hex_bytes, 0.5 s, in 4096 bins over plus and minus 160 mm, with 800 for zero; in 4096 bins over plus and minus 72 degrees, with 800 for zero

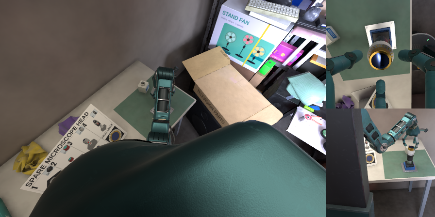R -6 687 461, 0 100 3, 17 3 -98, 69, tips 0 -43 152, 37 21 153, -37 21 153. Base. Camera 915, 0 89 46, 100 0 0

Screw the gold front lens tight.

759AAB5A398F8B75A06118007CD8018288168017D9816801800800800
